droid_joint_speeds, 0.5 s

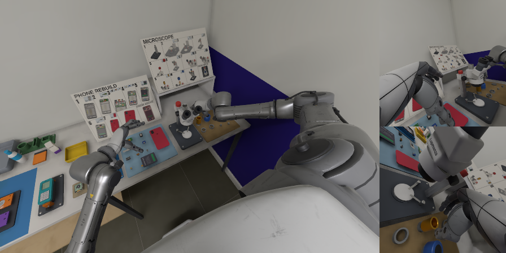R joints 30 68 -61 99 34 -22 17, 646 -396 97, 27 -16 -95, 74 66 10, 45, tips 14 20 134, 26 81 136, 7 81 135, -11 43 71. L joints 11 15 -33 122 25 -47 25, 552 -31 222, 19 -65 -73, -80 33 -50, 104, tips 9 10 133, 25 -112 135, 7 -113 135, -11 -113 131. Torso joints 887. Base. Head -29 50. Camera 122 -40 741, 56 -31 -77, -49 -87 0

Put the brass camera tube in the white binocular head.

[-0.06, -0.10, 0.01, -0.12, -0.06, 0.06, -0.02, 0.67, 0.003, 0.009, -0.001, 0.000, -0.015, 0.000, 0.000, -0.012, 0.000, 0.000, 0.000, 0.000, 0.00, 0.00, 0.00, 0.00, 0.00, 0.00, 0.00, 0.00, 0.000, 0.000, 0.000, 0.000, 0.000, 0.000, 0.000, 0.000, 0.000, 0.000, 0.000, 0.000, 0.000, 0.000, 0.000, 0.000, 0.00, 0.00]
